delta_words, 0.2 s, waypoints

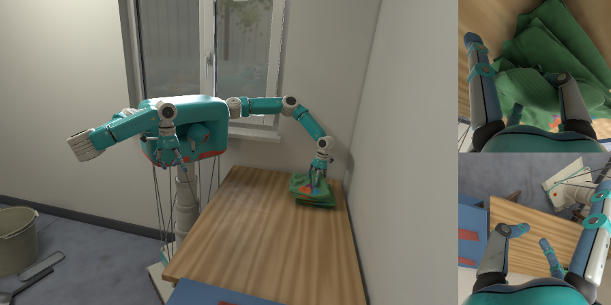R -216 441 938, 0 100 0, 68 0 74, 26, tips 0 -20 123, 96 0 108, 0 20 123, -96 0 108. L 487 681 1311, -13 99 -2, 95 12 -28, 15, tips 0 16 123, 91 0 113, 0 -12 122, -92 0 112. Base. Camera 1560, 1 38 93, 100 -3 0

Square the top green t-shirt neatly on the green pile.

R right 0 open 1t500499500i501500500m500500500r500500500 L right 7 up 1 near 2 open 25t500517502i501500498m500480503r498500498
